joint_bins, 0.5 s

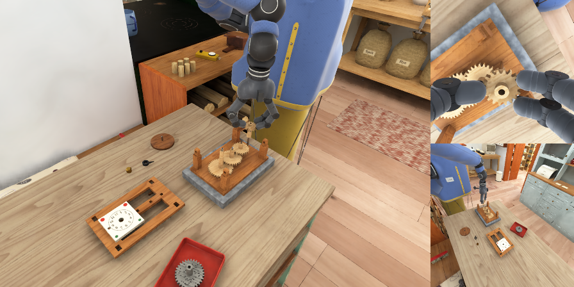R joints 125 15 -106 127 -64 23 76, 517 62 149, -1 0 -100, -60 80 0, 29, tips 0 -28 159, 15 23 161, -15 23 160. Torso joints 565. Base. Camera 1211 290 687, -67 -34 -65, -48 87 4

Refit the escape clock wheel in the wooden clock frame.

121 125 121 129 132 117 129 23 128 128 128 128 128 128 128 128 128 127 128 128 128
